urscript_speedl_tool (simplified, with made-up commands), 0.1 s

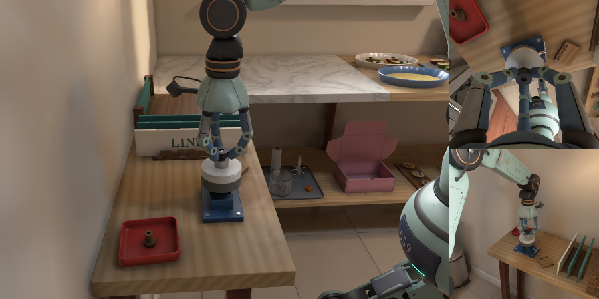R 0 331 618, 0 100 0, 66 0 75, 22, tips 0 -19 146, 17 10 146, -16 9 146. Base. Camera 456, 1 47 88, 100 -1 0

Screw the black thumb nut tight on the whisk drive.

speedl(in_tool([0.000, 0.000, 0.000, 0.00, 0.00, 2.03]), a=5)
rq_move(242)
set_thumb([0.000, 0.000, 0.000])
set_index([0.000, 0.000, 0.000])
set_middle([0.000, 0.000, 0.000])
set_base([0.000, 0.000, 0.00])
